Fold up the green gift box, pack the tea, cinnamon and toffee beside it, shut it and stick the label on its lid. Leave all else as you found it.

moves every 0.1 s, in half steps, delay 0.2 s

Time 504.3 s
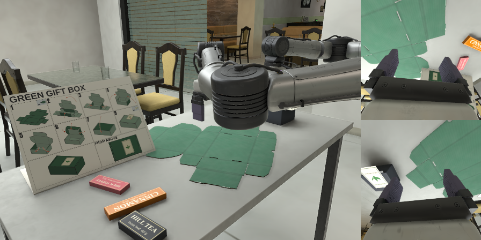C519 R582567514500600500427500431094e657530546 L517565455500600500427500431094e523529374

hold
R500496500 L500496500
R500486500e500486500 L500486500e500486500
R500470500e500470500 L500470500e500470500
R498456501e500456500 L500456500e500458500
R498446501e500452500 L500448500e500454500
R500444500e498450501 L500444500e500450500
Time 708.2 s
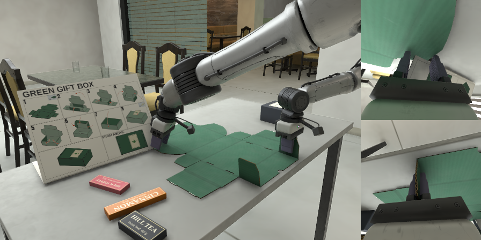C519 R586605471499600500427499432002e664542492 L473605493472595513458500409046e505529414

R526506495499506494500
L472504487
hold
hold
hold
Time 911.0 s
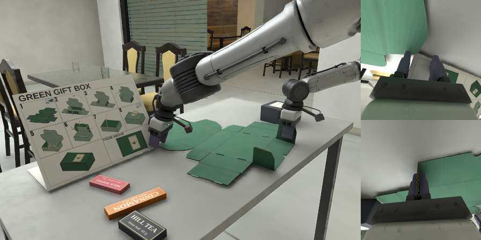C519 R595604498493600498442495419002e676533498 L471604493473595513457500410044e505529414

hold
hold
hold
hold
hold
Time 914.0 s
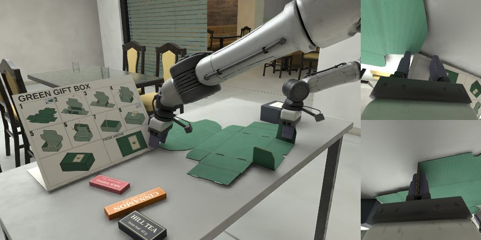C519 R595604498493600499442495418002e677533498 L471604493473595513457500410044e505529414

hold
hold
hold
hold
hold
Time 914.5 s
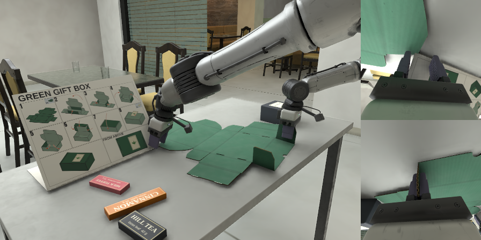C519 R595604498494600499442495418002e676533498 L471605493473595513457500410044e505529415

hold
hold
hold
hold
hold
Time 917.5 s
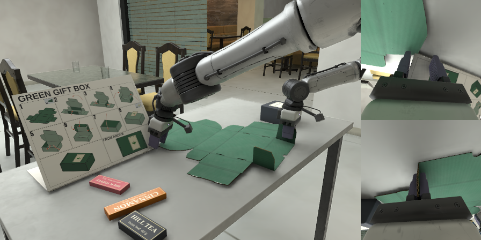C519 R595604498494600499442495418002e676533498 L471605493473595513457500410044e505529415

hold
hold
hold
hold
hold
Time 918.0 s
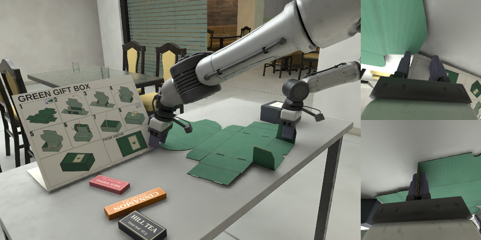C519 R595604498494600499442495418002e676533498 L471605493473595513457500410044e505529415

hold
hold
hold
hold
R533514499 L467508478500500503500
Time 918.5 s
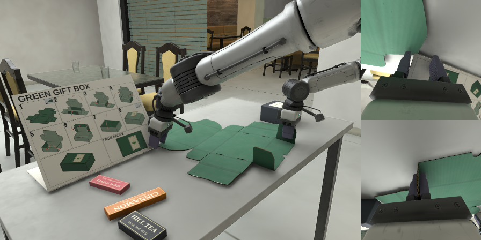C519 R595604498493600499442495418002e676533498 L471605493473595513457500410044e505529415

R529514494 L463508473
R525514489 L462508467502502501500
R523514485 L459508465
R522514484 L459508465502502504500
R521512485 L459510465e481494479
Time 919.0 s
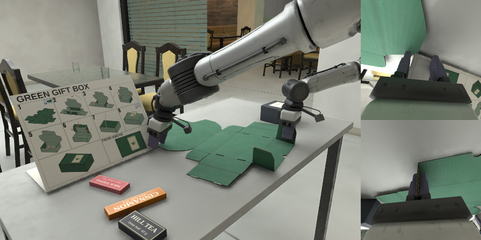C519 R595604496494600499442496419002e676533498 L470604491474596513456501410044e503529413

R522512491 L461508472e486494485
R525512496
hold
L469508482
hold
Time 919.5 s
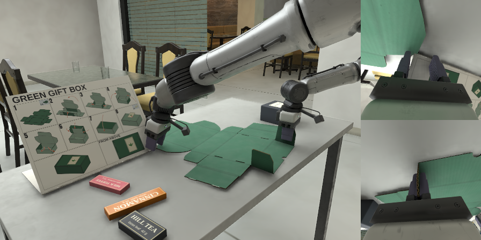C519 R593604494495600499442496419002e674534498 L469605489473595514454500411044e501528410

hold
hold
hold
hold
hold
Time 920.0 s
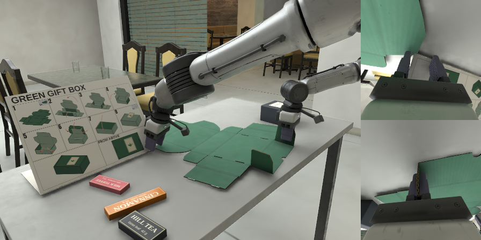C519 R593604493495600499442496419002e674534498 L468605488473595514454500411044e501528409

L472508487502498501500
hold
hold
hold
L473508485
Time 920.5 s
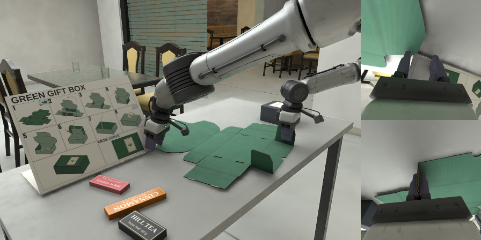C519 R593604493494600499442496419002e674534498 L468605488474595514454500411044e501528410

hold
hold
hold
hold
hold
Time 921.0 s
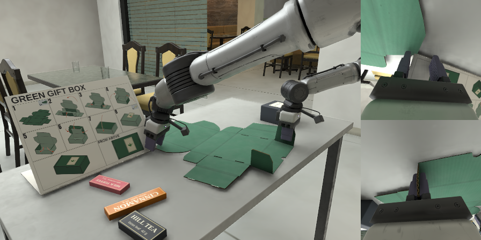C519 R593604493494600499442496419002e674534498 L468605488474595514454500411044e501528409

hold
hold
hold
hold
hold
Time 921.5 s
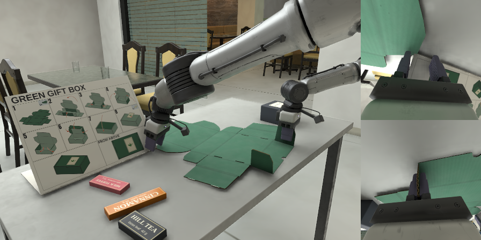C519 R593604493494600499442495419002e674534498 L468605488474595514454500411044e501528409

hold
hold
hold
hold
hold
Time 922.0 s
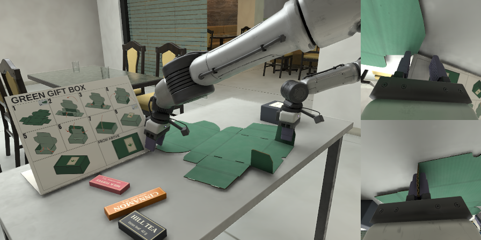C519 R593604493494600499442495419002e674534498 L468605488474595514454500411044e501528409

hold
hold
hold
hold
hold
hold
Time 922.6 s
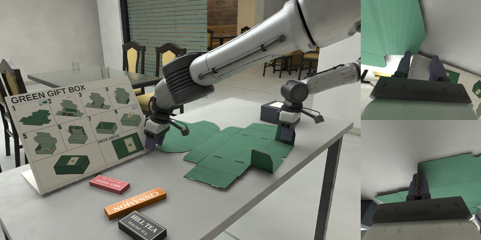C519 R593604493494600499442495419002e674534498 L468605488474595514454500411044e500528409

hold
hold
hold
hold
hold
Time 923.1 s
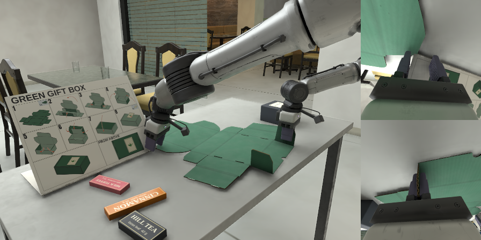C519 R593604493495600499442496419002e674534498 L468605488474595514454500411044e501528409

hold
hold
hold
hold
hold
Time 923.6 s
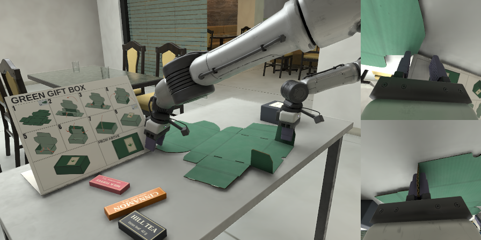C519 R593604493495600499442496419002e674534498 L468605488474595514454500411044e501528410

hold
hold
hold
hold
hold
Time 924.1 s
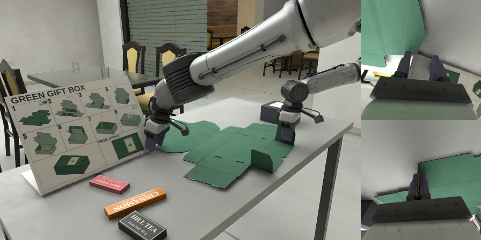C519 R593604493494600499442496419002e674534498 L468605488474595514454500411044e501528409

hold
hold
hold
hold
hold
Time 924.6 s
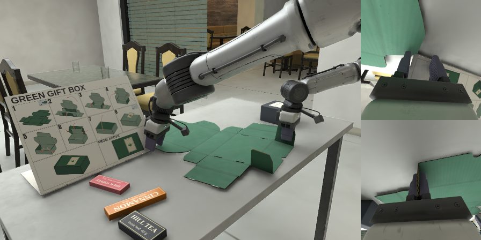C519 R593604493495600499442496419002e674534498 L468605488474595514454500411044e501528409

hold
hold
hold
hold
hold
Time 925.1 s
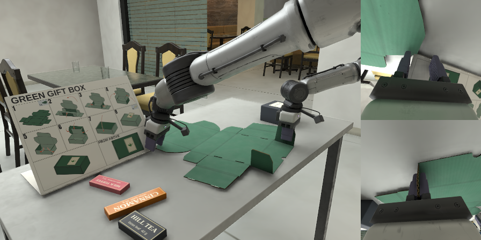C519 R593604493495600499442496419002e674534498 L468605488474596514454500411044e501528409

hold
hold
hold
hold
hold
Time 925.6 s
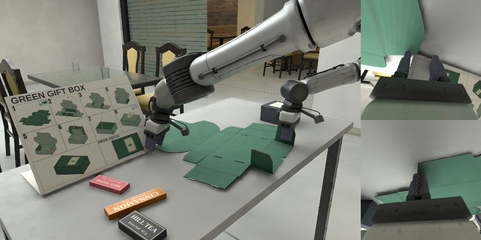C519 R593604493494600499442496419002e674534498 L468605488474596514454500411044e501528409

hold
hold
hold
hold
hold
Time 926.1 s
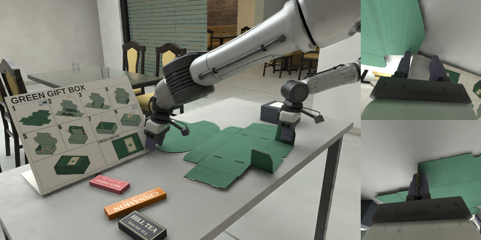C519 R593604493494600499442496419002e674534498 L468605488474596514454500411044e501528409

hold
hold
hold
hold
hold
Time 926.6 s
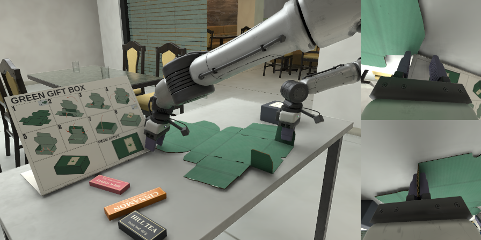C519 R593604493495600499442496419002e674534498 L468605488474595514454500411044e501528409

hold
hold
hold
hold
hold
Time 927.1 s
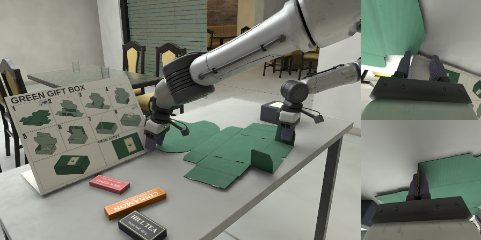C519 R593604493495600499442496419002e674534498 L468605488474596514454500411044e501528409

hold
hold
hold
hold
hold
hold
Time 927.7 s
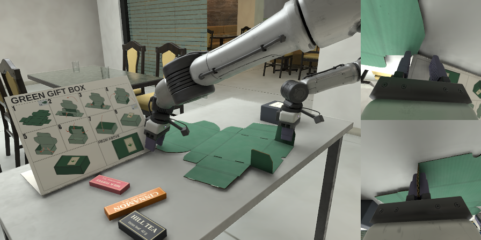C519 R593604493495600499442496419002e674534498 L468605488474595514454500411044e501528410

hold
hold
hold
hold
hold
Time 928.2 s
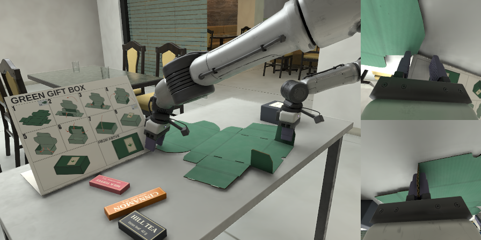C519 R593604493494600499442496419002e674534498 L468605488474596514454500411044e501528409

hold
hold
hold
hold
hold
